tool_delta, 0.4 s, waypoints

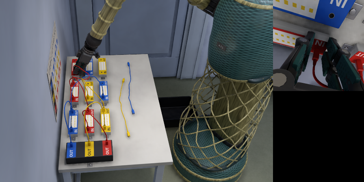R -287 1172 1435, -43 90 -5, 12 0 -99, 26. Camera 1219, 3 68 74, 100 -4 0

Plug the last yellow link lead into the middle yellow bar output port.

R532505441495519485500
